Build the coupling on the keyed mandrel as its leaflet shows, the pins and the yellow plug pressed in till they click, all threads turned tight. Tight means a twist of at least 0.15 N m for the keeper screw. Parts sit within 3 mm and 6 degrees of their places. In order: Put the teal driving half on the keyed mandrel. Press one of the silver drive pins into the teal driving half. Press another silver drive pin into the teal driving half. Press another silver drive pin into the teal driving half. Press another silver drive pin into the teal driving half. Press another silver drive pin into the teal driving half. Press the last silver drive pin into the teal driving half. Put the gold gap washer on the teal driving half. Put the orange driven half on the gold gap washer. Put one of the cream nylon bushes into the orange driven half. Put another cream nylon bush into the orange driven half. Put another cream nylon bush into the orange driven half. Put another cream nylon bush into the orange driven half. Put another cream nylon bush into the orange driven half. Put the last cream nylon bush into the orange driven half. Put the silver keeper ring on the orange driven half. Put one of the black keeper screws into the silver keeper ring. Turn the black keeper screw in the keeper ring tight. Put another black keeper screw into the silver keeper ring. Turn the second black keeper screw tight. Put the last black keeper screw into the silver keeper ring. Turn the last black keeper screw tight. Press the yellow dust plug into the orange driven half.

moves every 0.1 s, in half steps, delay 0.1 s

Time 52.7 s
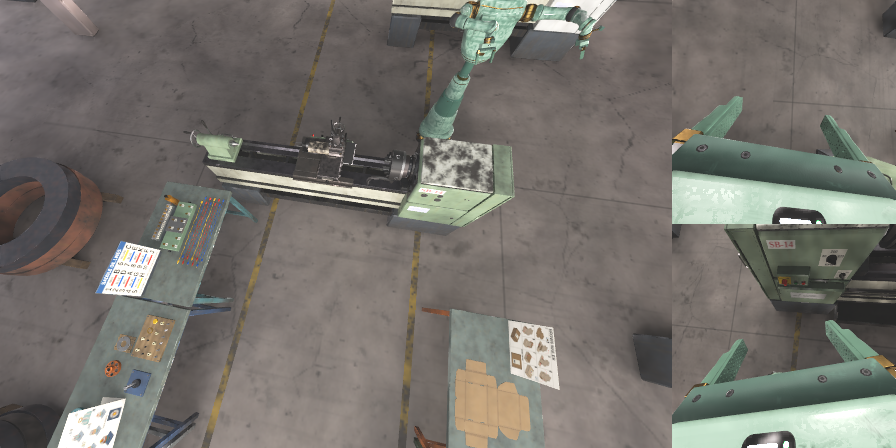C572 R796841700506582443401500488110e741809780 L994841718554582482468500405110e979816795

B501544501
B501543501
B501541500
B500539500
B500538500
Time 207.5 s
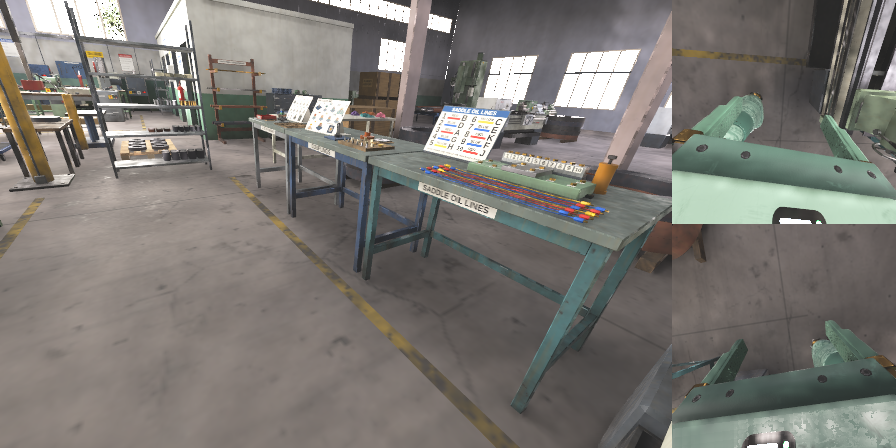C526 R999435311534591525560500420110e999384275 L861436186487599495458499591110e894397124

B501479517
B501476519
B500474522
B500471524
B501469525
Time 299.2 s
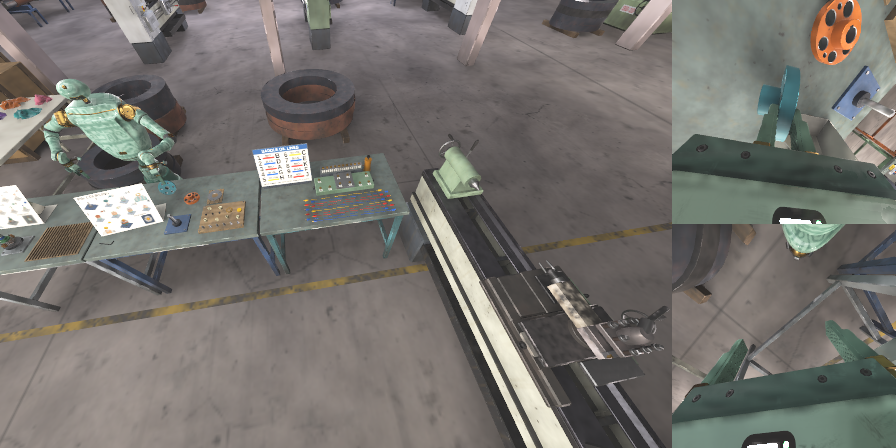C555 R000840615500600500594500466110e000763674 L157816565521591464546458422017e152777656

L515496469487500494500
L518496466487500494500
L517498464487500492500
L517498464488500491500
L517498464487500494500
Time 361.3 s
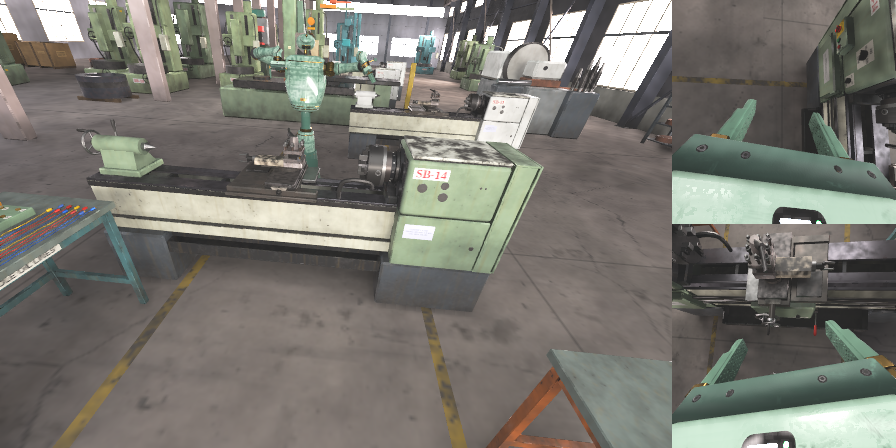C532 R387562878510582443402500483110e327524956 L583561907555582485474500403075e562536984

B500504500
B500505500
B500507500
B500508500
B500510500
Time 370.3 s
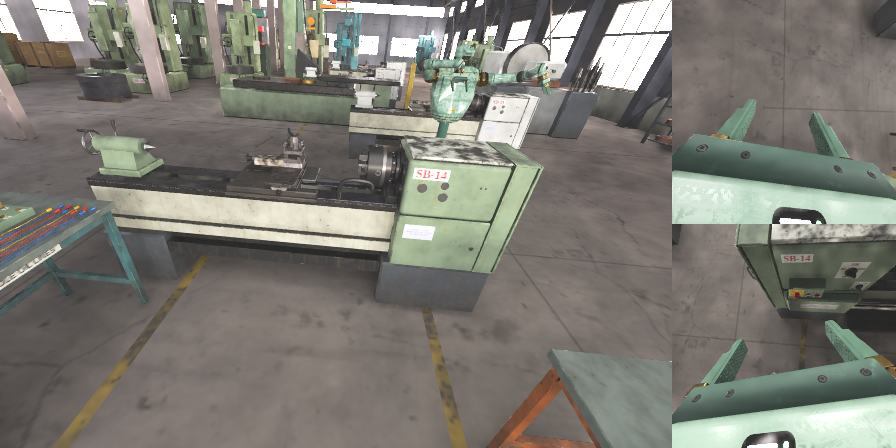C532 R746561851511582444402500481110e686524928 L942561883556582486475500403075e920536960

B500515500
B500514500
B500512500
B500511500
B500509500
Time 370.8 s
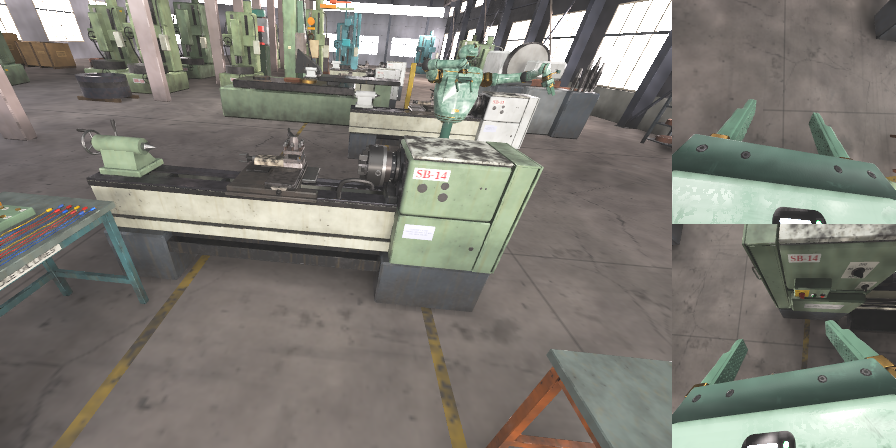C532 R754562850511582444402500481110e694524928 L950561882555582486475500403075e928536959

B500507500
B500506500
B500505500
hold
hold
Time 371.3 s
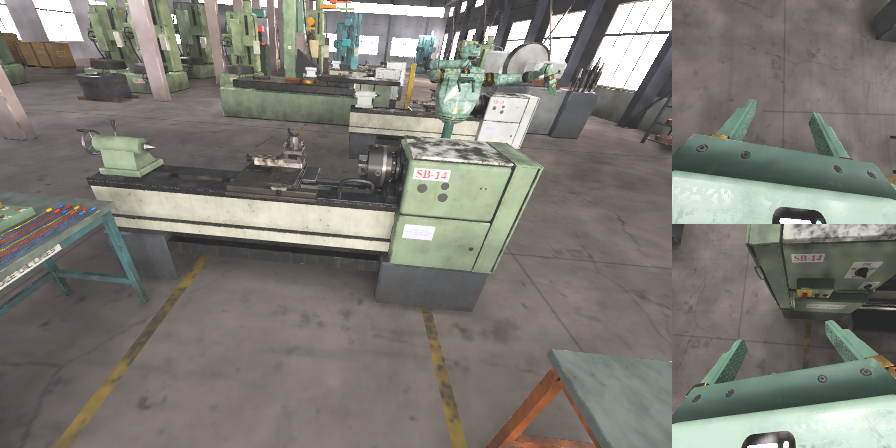C532 R758562850511582444402500481110e698524928 L954561882556582486475500403075e932536959

B500501499
B500503498
B500505496
B500507494
B500509493
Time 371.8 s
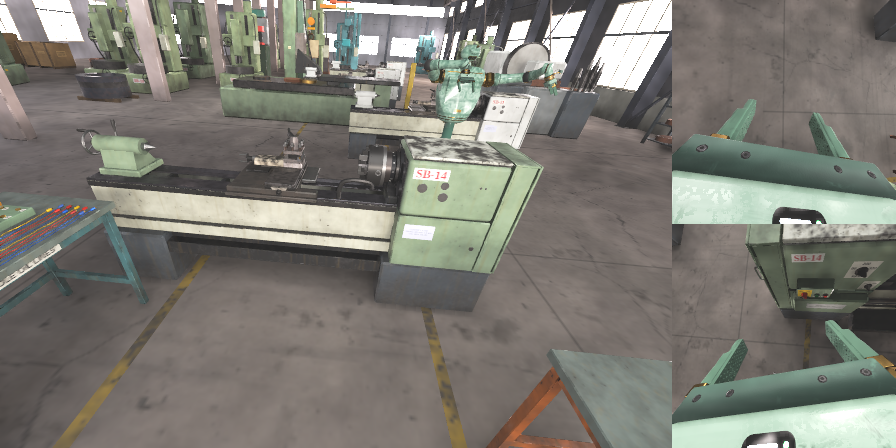C532 R758562850510582443402500482110e699524928 L954561881556582485475500403075e933536957

B500511491
B500513489
B500516488
B500518486
B501519484
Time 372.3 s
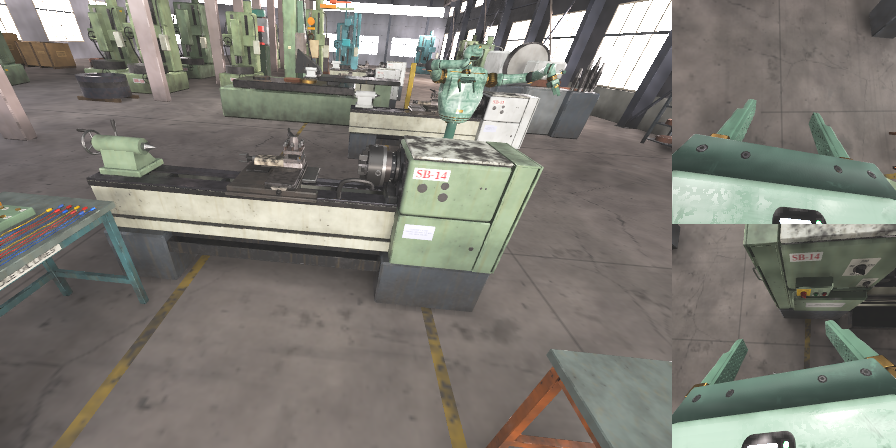C532 R759562851508582443401500485110e703524931 L956561875555582483471500404075e938536953

B501521483
B500523482
B500525480
B501527478
B501529477
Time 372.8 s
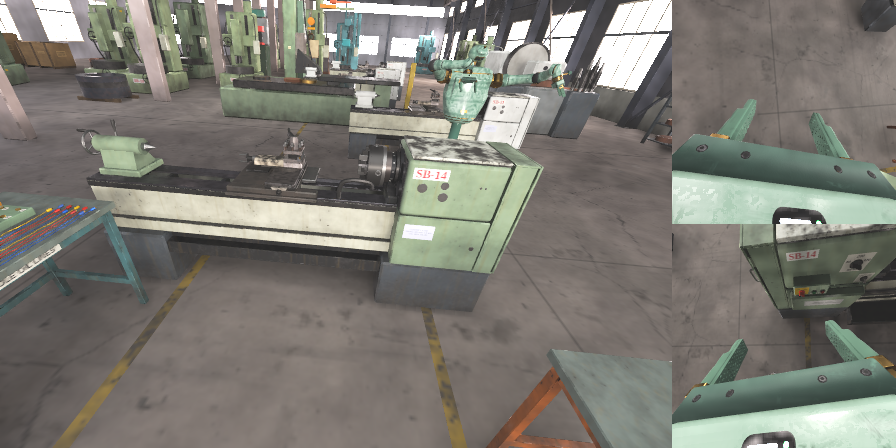C532 R762562853505582443400500492110e711524936 L960561863554582480465500406075e947536942

B500530476
B500532475
B501534473
B501535471
B501536470
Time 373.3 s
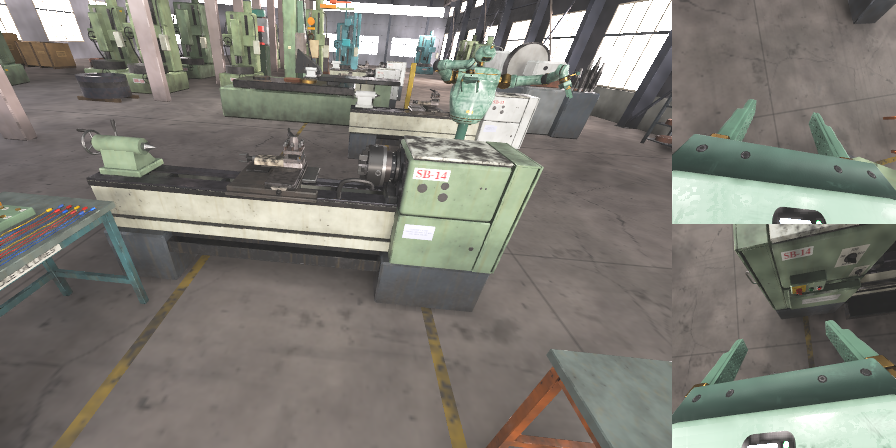C532 R766562855499582443400500501110e723524943 L964561847552582475456500410075e958536927

B501538469
B501540468
B501541467
B501542467
B502544466
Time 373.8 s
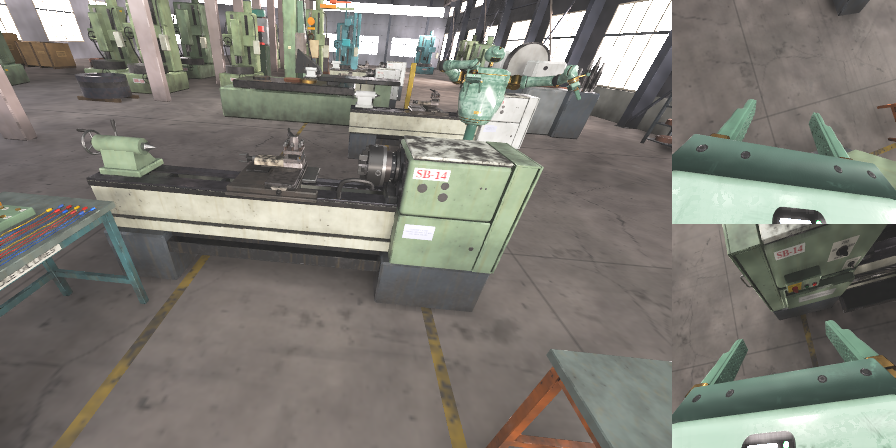C532 R771562857492582443401500514110e742524951 L967561823548582468445500416075e972536901

B502545464
B501545463
B501547462
B502548462
B502548461
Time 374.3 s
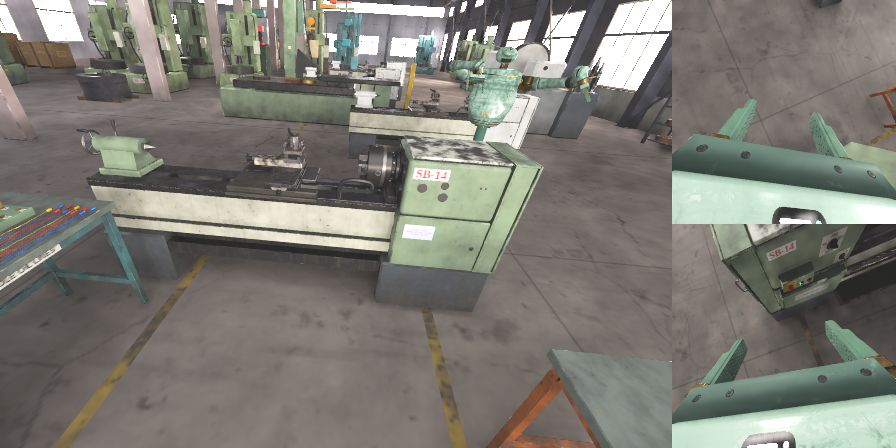C532 R777562858485582445404500526110e757524955 L967561801544582463435500424075e981536880

B502549460
B502550460
B502550460
B502551459
B501551459
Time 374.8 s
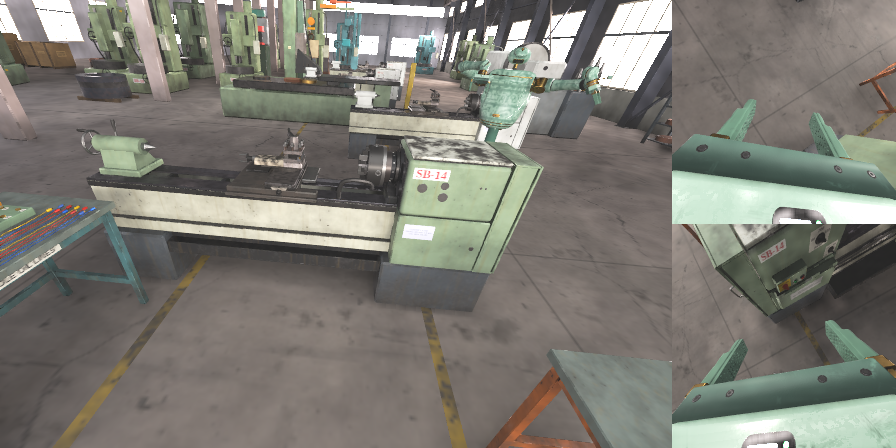C532 R784562859477582447409500540110e778524957 L963561774538582457425500434075e988536850

B501552459
B502552458
B502552457
B502552458
B502553458
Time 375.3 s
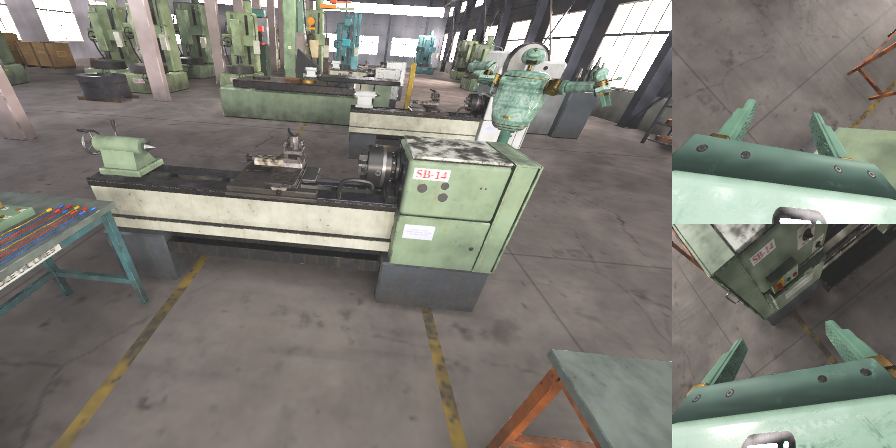C532 R791561859469582452416500554110e801524957 L955561747530582451415500447075e991536818

B502552458
B502552458
B502552458
B502552459
B502551459
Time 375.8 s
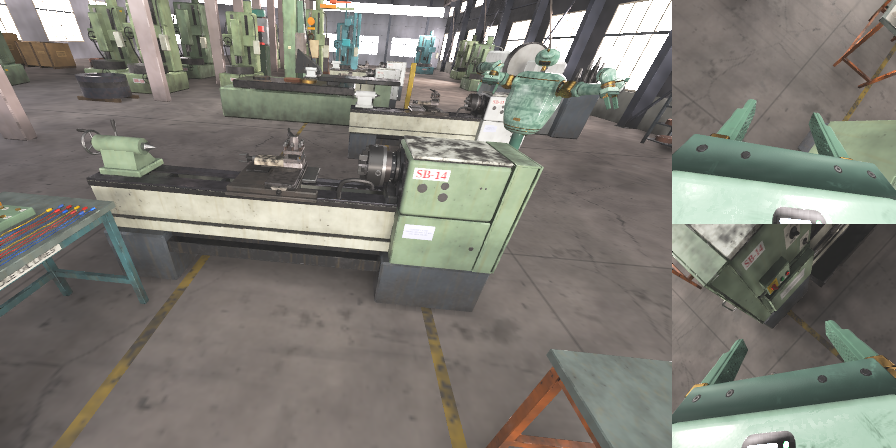C532 R798561858461582457426500567110e823524953 L942561721522582447408500461075e989536785

B502550459
B502550460
B502550461
B502549461
B502548461
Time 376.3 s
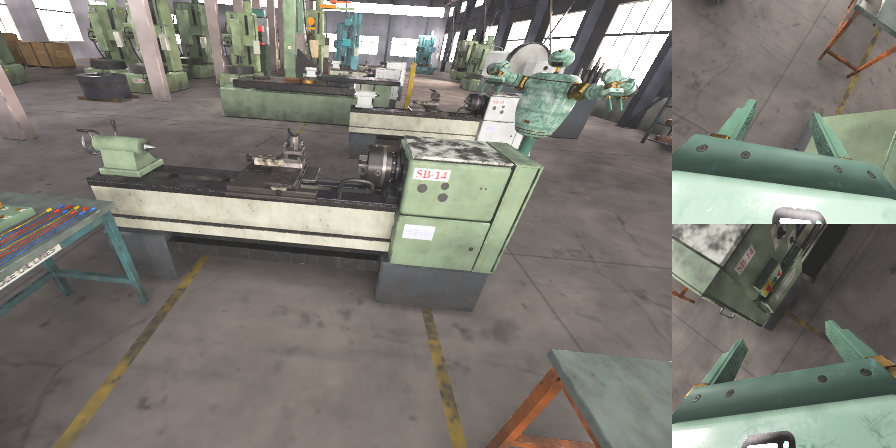C532 R805562855455582464438500578110e848524943 L924561696513582444403500477075e981536748

B501547462
B501546463
B501545464
B502544465
B502543465
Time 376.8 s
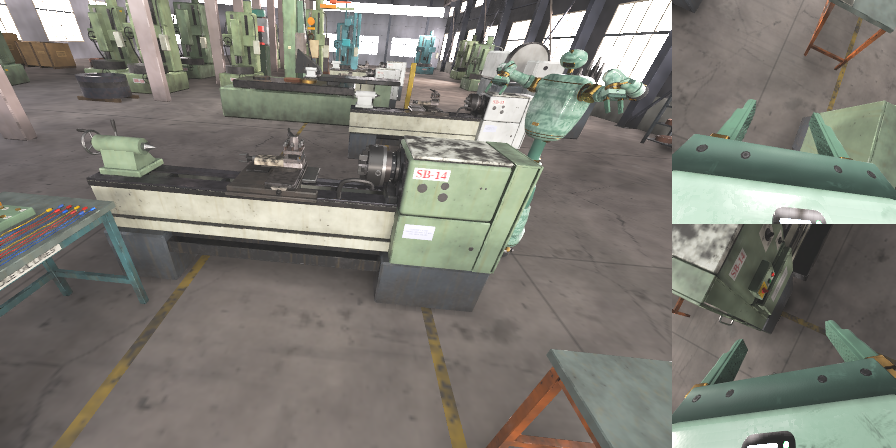C532 R810562852451582470448500586110e862524936 L908561679506582443401500490075e972536727

B501541467
B501540468
B501539469
B501538470
B501536471
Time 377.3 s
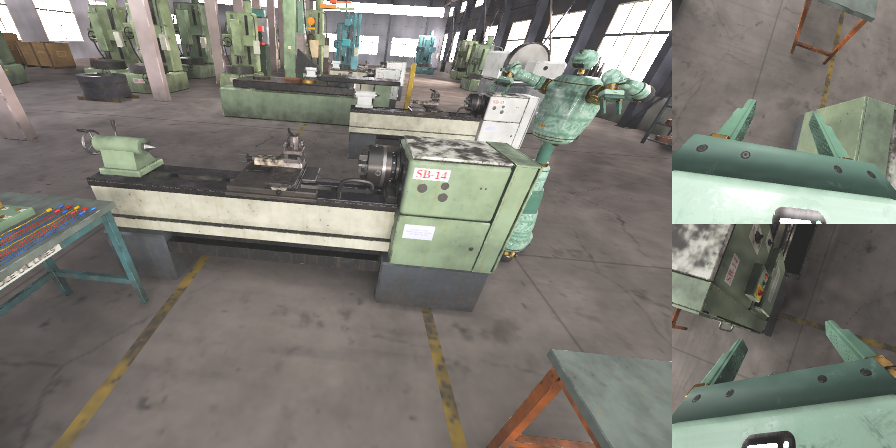C532 R815562848447582477460500592110e879524923 L889561664498582443400500503075e957536700

B501534472
B501532474
B501531475
B500530476
B500528478
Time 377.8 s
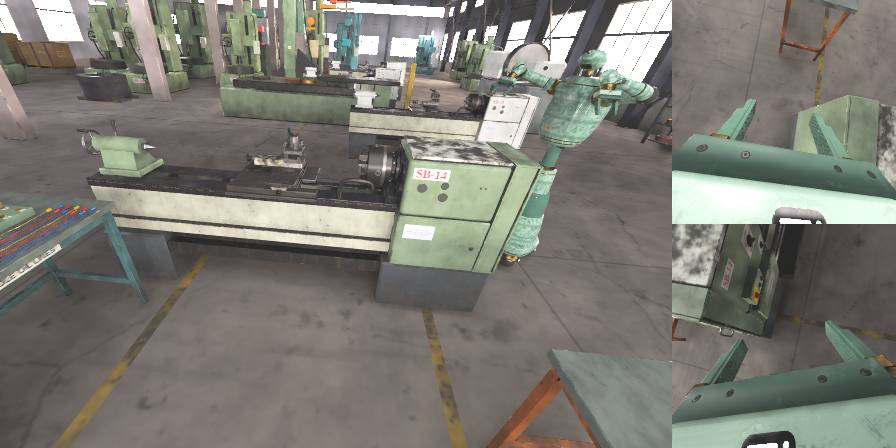C532 R818562846445582482469500595110e887524915 L874561655493582443401500512075e948536687

B501526479
B501524481
B500522482
B500520484
B500518486
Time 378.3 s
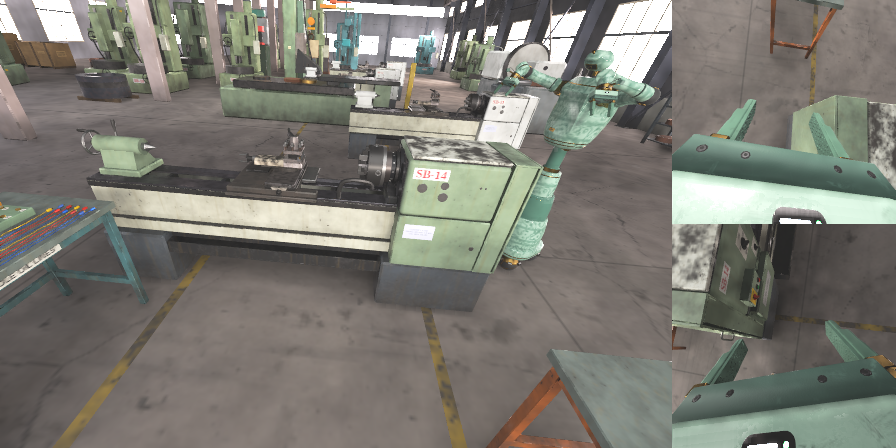C532 R820562843444582487476500597110e895524907 L862562649488582444402500520075e938536675

B500516487
B500514488
B500512490
B500510492
B500508494
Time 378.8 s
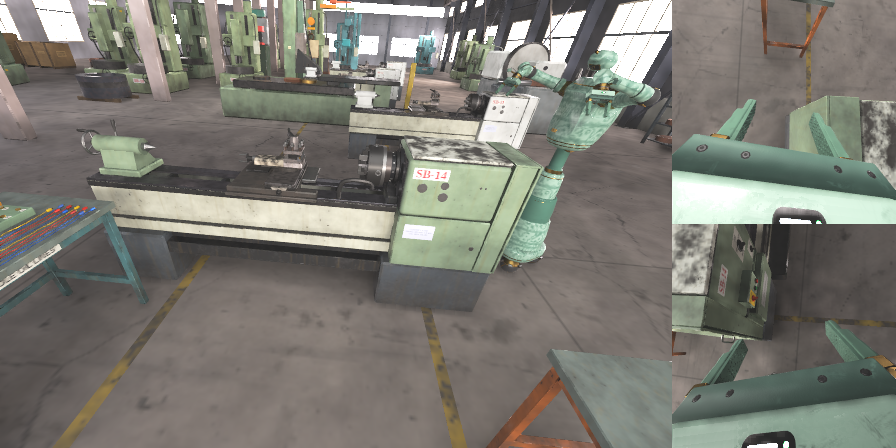C532 R822562841444582489481500598110e899524902 L854561645486582444403500524075e931536668

B500506495
B500504497
hold
hold
hold
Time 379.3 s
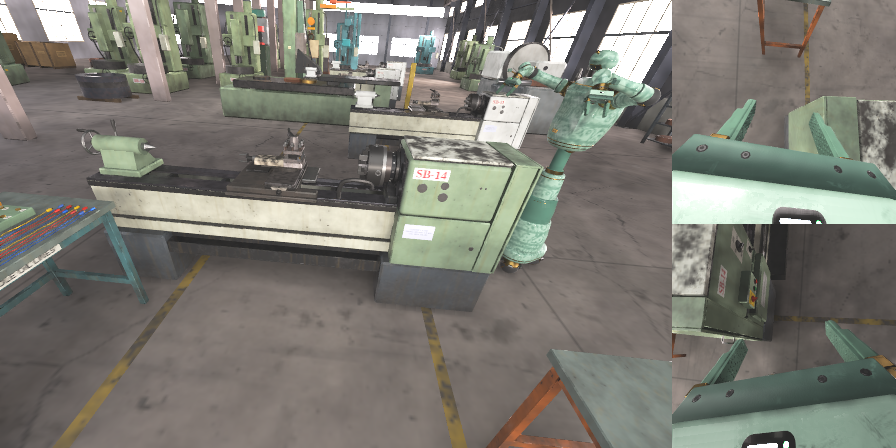C532 R822562840443582490482500598110e901524900 L852561644485582445403500526075e929536666

hold
B500501500
B500504500
B500506500
B500507500
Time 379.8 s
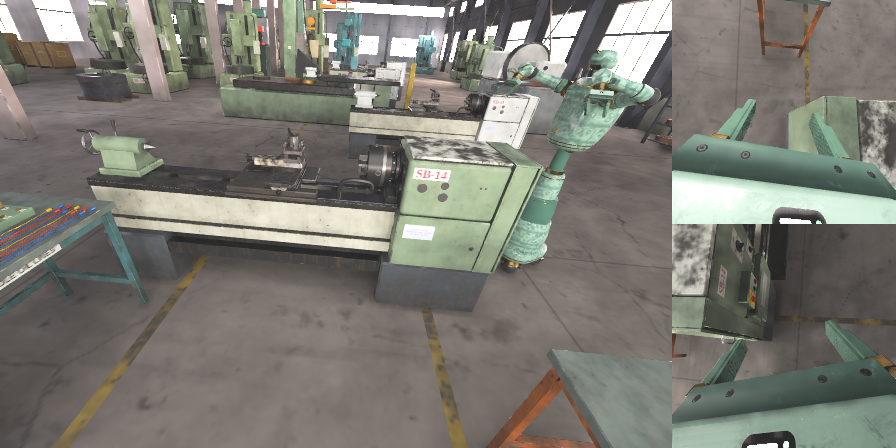C532 R822562840443582490482500598110e900524899 L852561644485582445403500526075e929536665

B500509500
B500512500
B500514500
B501516500
B501518500
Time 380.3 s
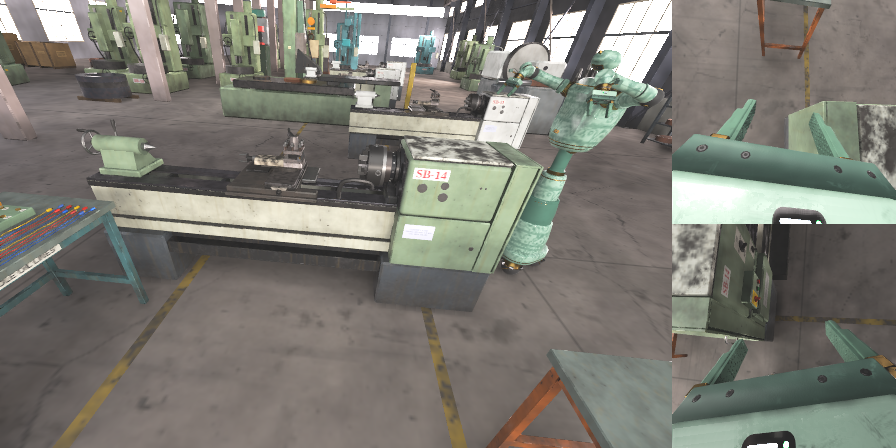C532 R821562834443582490482500598110e900524892 L851561638485582445403500526075e928536658

B500519500
B500521500
B501524500
B501526500
B500527500
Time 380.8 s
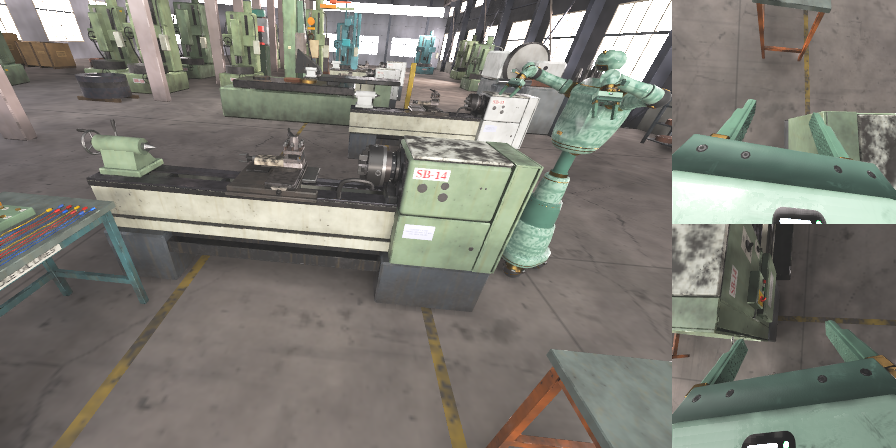C532 R820562823443582490482500598110e898524880 L850561626485582445403500526075e926536646

B500528500
B501530500
B501533500
B500534501
B500535501
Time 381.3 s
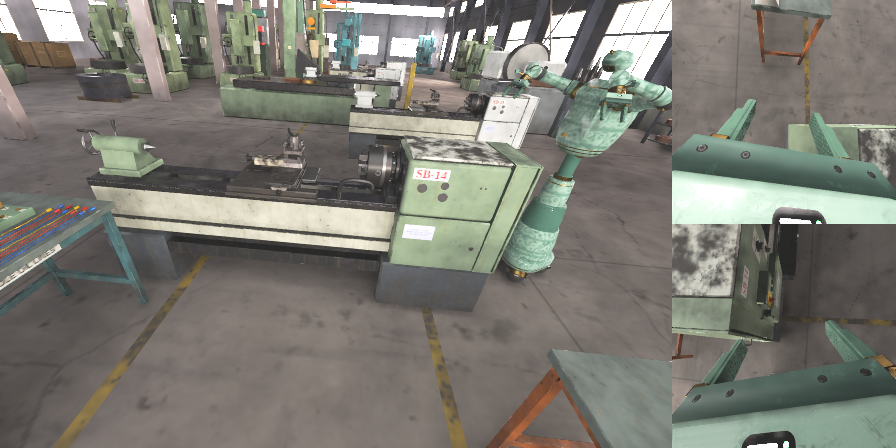C532 R819562808443582490482500598110e897524867 L848561612485582445403500526075e925536633

B501537500
B501539500
B501540500
B501541500
B501542500
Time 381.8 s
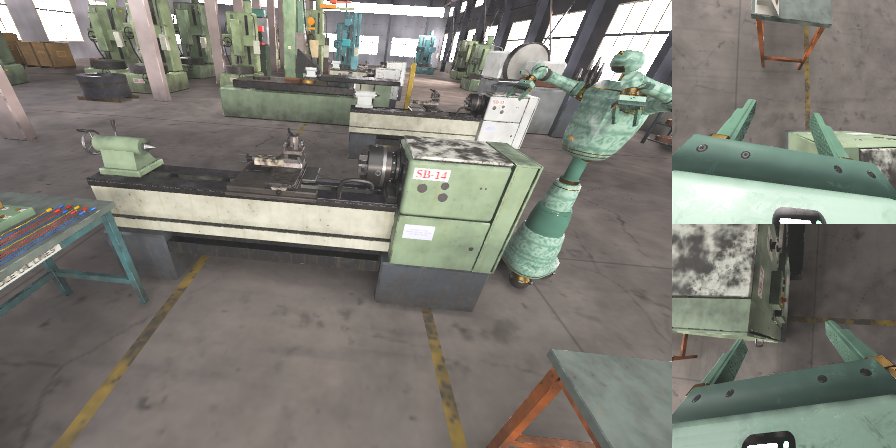C532 R817562787443582490482500598110e895524847 L846561591485582445403500526075e923536612

B501544500
B500545500
B500545500
B501547500
B501548500
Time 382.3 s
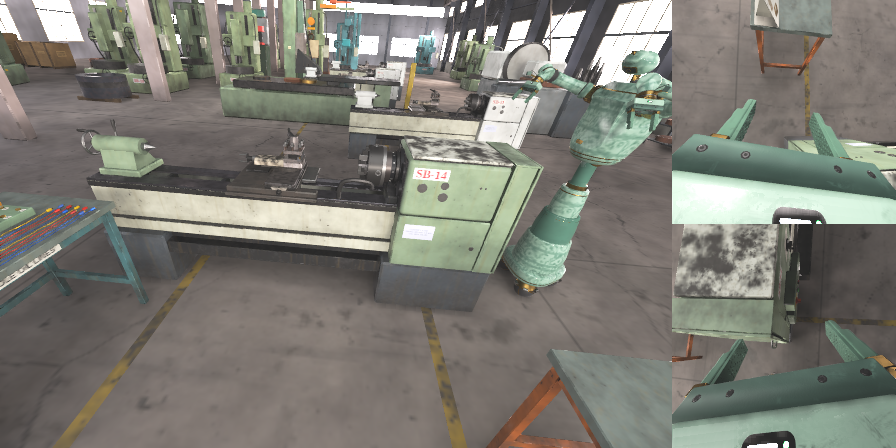C532 R814562761443582490482500598110e892524818 L844561565485582445403500526075e921536584

B501549500
B501550501
B501550501
B501550500
B501551500
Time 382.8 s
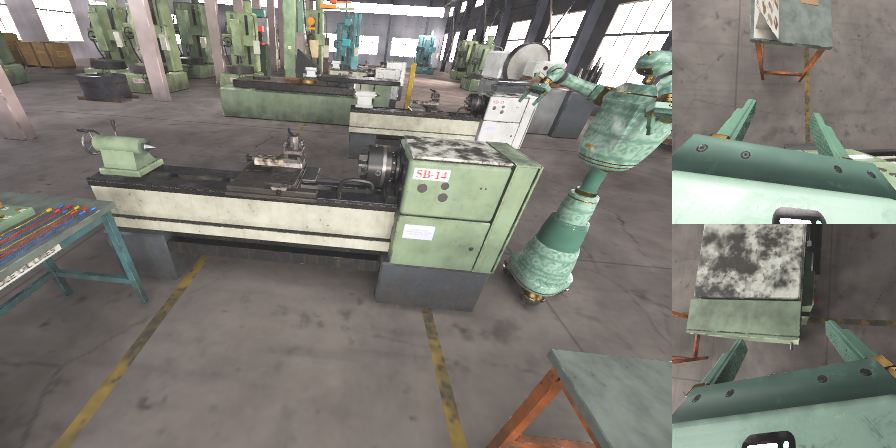C532 R811562737443582490482500598110e890524796 L841561541485582445403500526075e919536562

B501552500
B501552500
B501553500
B501553500
B501553500
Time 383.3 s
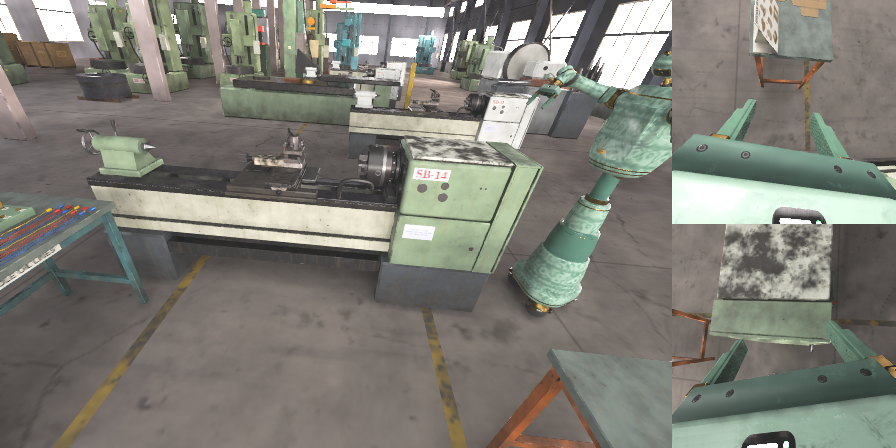C532 R809562709443582490482500598110e887524769 L839561513485582445403500526075e916536534

B501553501
B501553501
B501552500
B501552500
B501552500
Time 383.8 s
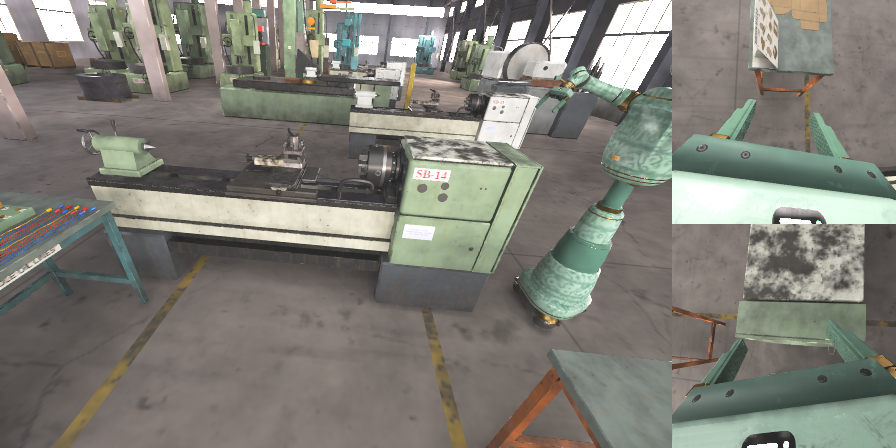C532 R806562680443582490482500598110e884524740 L836561484485582445403500526075e913536506

B501552500
B501552500
B501552500
B501550500
B501550500
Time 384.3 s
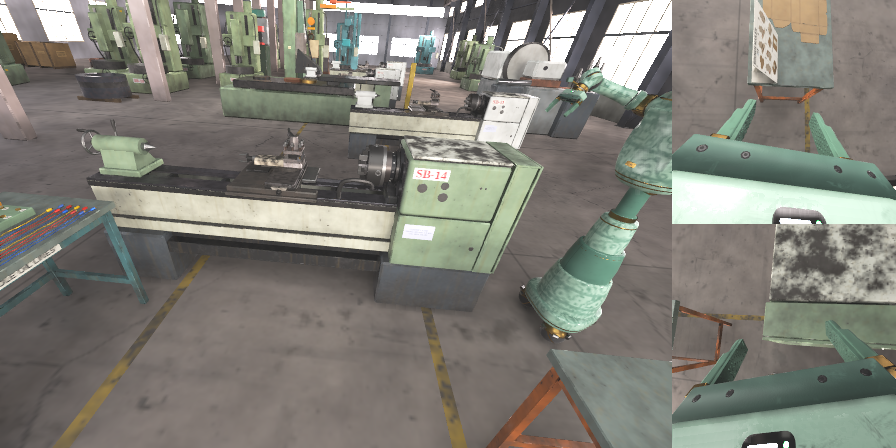C532 R803562652443582490482500598110e881524712 L833561456485582445403500526075e910536478

B501549501
B500548500
B500547500
B501547500
B501546500
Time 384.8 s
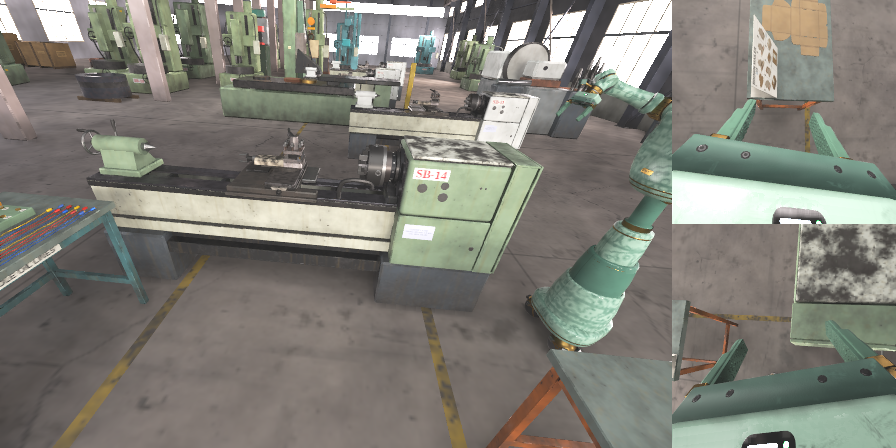C532 R800562626443582490482500598110e879524686 L831561430485582445403500525075e908536452

B501544500
B501543501
B501542501
B501540500
B501539500
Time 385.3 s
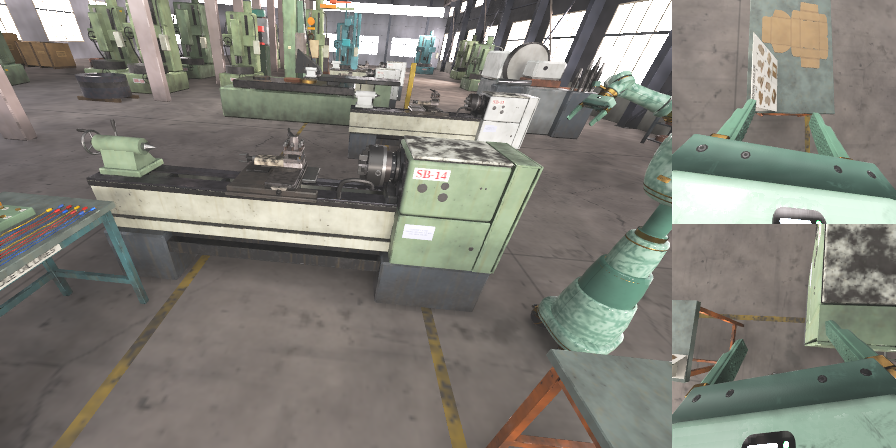C532 R798562602444582490482500598110e876524662 L829561406485582445403500525075e906536428

B500538500
B500536500
B501535500
B501533500
B501531500
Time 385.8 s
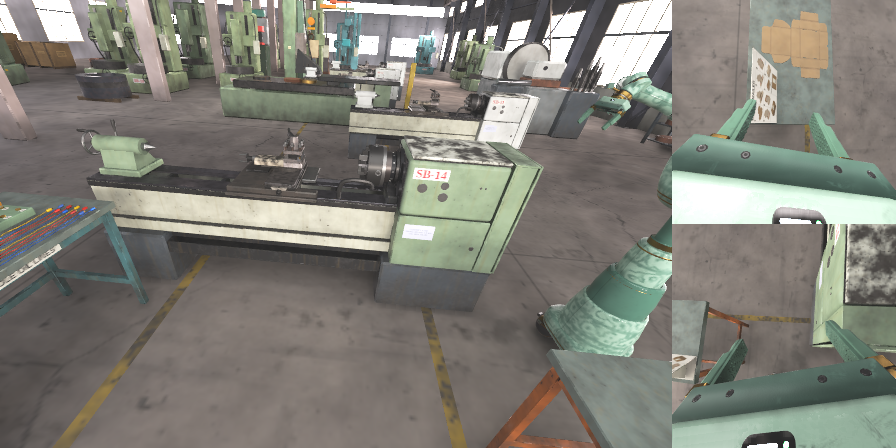C532 R796562582443582490482500598110e874524642 L827561386485582445403500525075e904536408

B500530500
B500528500
B501527500
B501525500
B500522500
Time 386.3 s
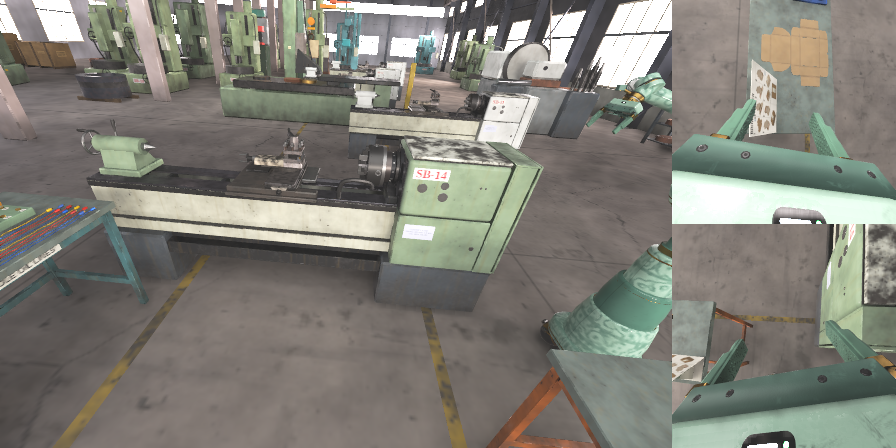C532 R795561566443582490482500598110e873524626 L826561370485582445403500525075e902536392

B500520500
B500519500
B500517500
B501515500
B501513501
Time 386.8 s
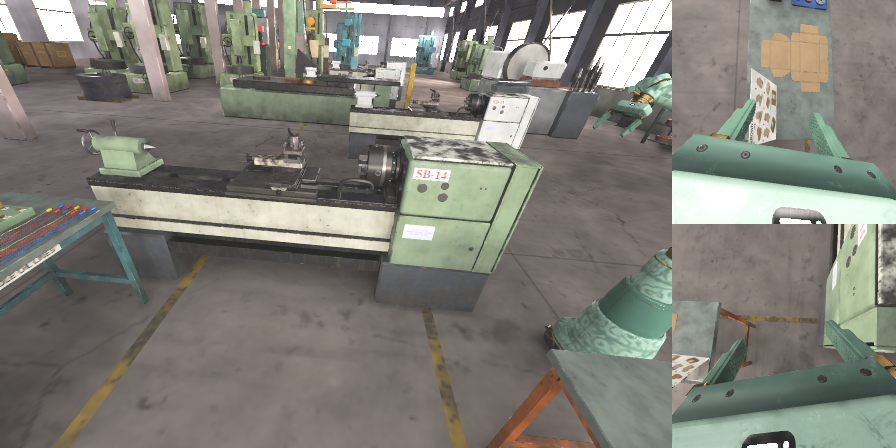C532 R794562556443582490482500598110e872524615 L825561359485582445403500525075e901536381

B500511501
B500509500
B500507499
B500504500
B500502500
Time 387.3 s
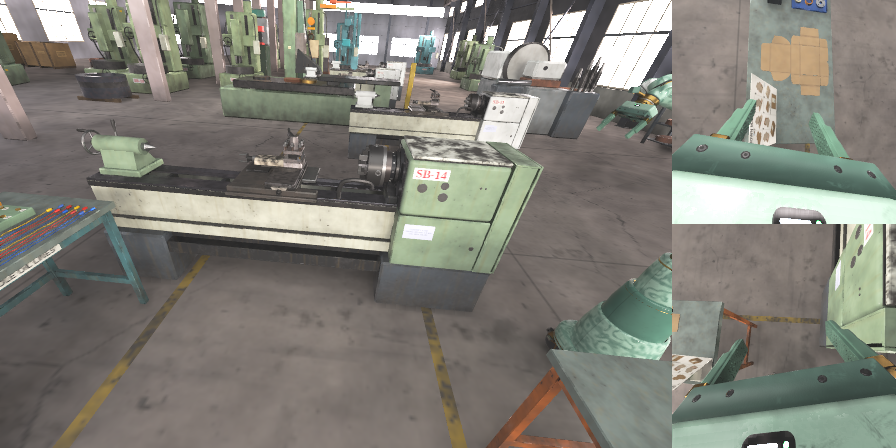C532 R793562550444582490482500598110e871524610 L824561354485582445403500525075e901536376

hold
hold
hold
hold
hold
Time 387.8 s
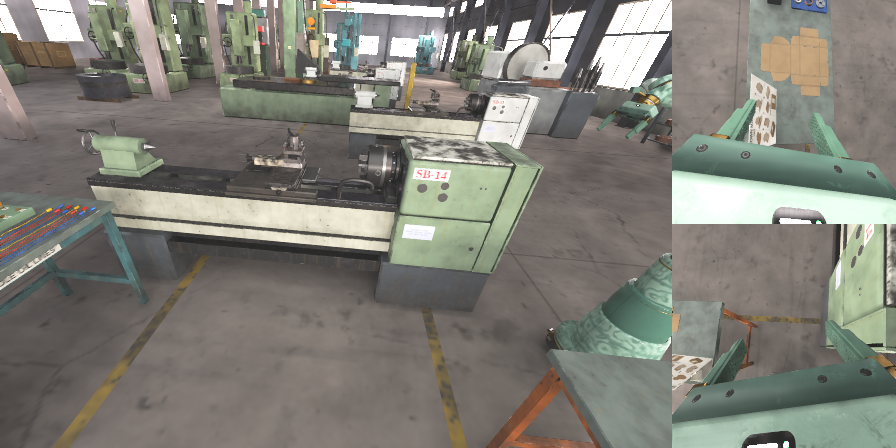C532 R793562549443582490482500598110e871524609 L824561353485582445403500525075e901536375

hold
B501500500
B502500500
B503500500
B503500500
B504500500
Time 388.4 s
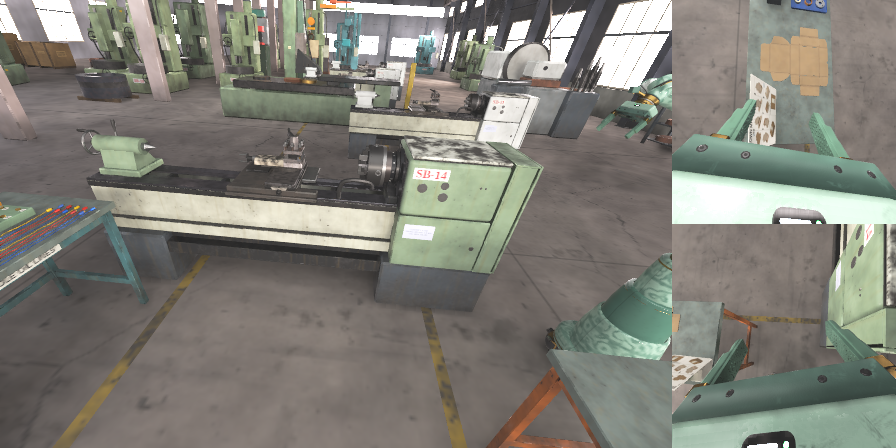C532 R792562549443582490482500598110e870524609 L823561353485582445403500525075e900536375

B505500500
B505500500
B506501500
B507501500
B508500500
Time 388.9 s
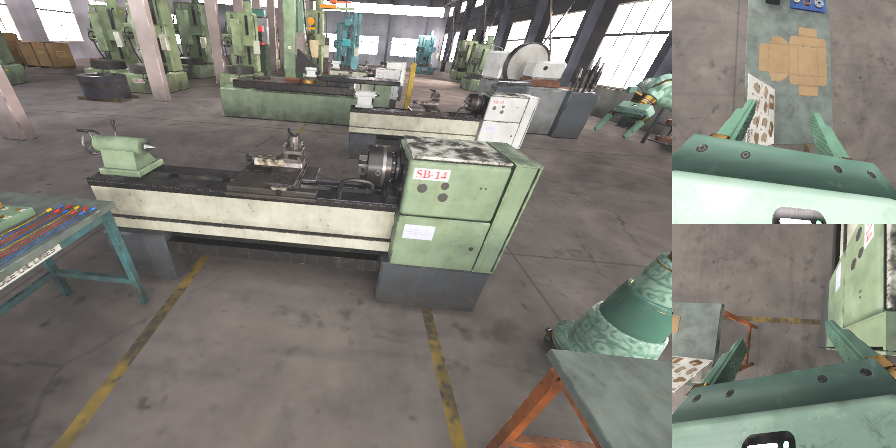C532 R789562550443582490482500598110e868524609 L820561354485582444403500525075e897536375

B508500500
B509500500
B510500500
B510500500
B511501500
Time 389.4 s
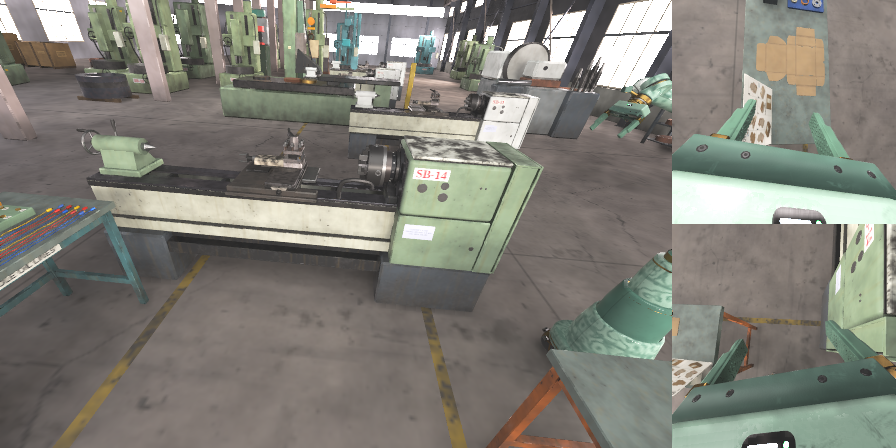C532 R784562550443582490482500598110e862524610 L815561354485582445403500525075e892536376

B512501500
B513500500
B513500500
B514501500
B515501500
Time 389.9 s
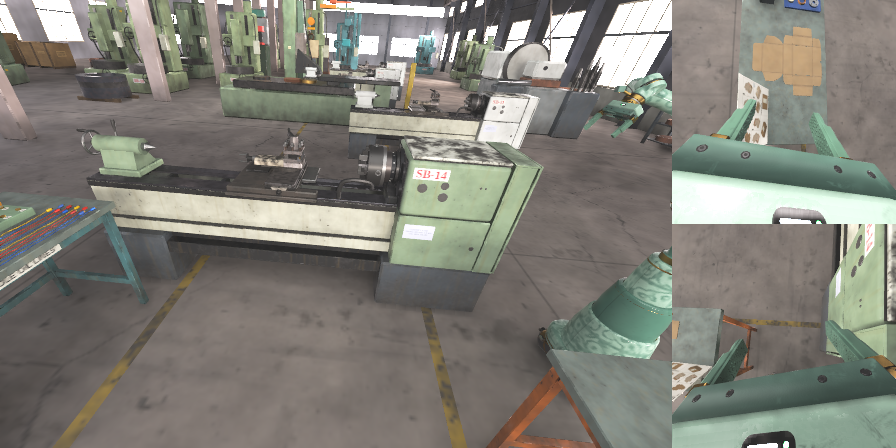C532 R778562550444582490482500598110e856524610 L809561354485582445403500525075e886536376

B515500500
B516500500
B517501501
B517501501
B517500500
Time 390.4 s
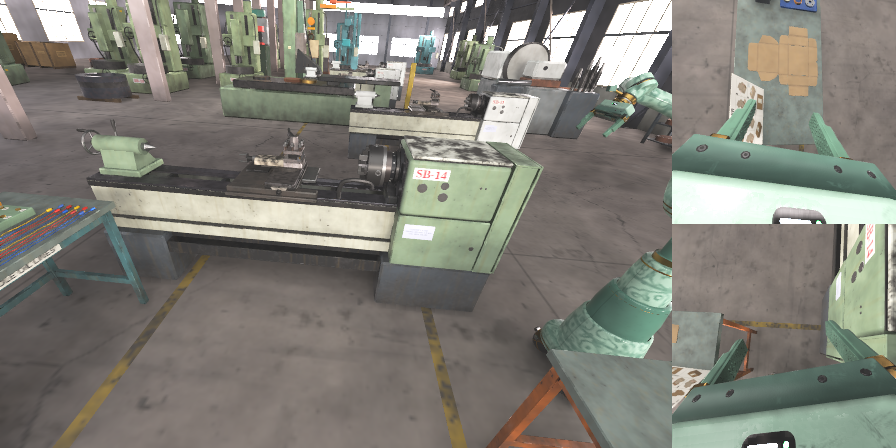C532 R768562550444582490482500598110e846524610 L799561354485582444403500525075e876536376

B518500500
B519501500
B520501500
B520501500
B521501500
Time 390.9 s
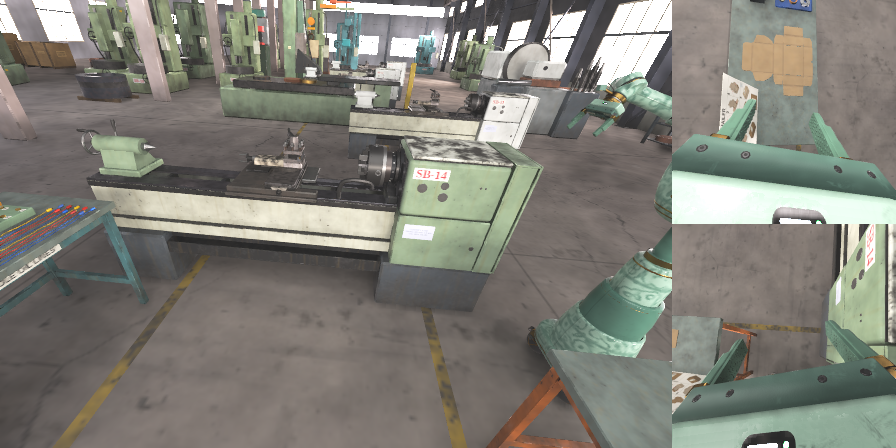C532 R759562551443582490482500598110e838524610 L790561355485582445403500525075e868536376

B522500500
B522500500
B522501500
B523501500
B523501500
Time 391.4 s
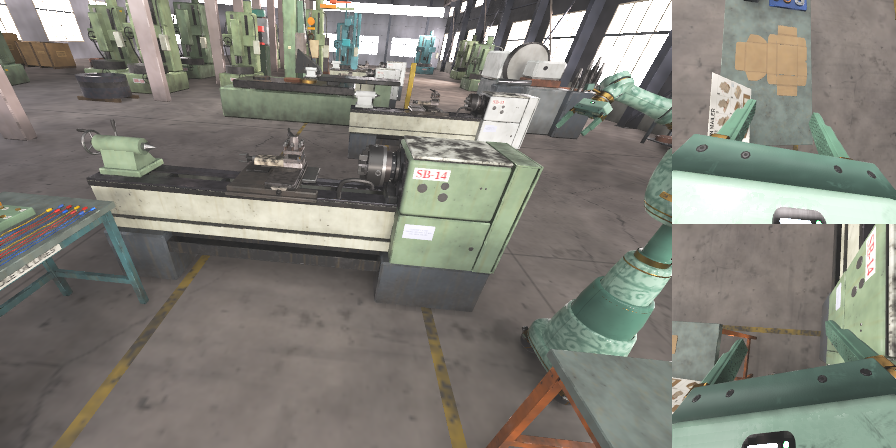C532 R747562551444582490482500598110e826524611 L778561355485582444403500525075e856536377

B524501500
B524501500
B525501500
B526500500
B526500501
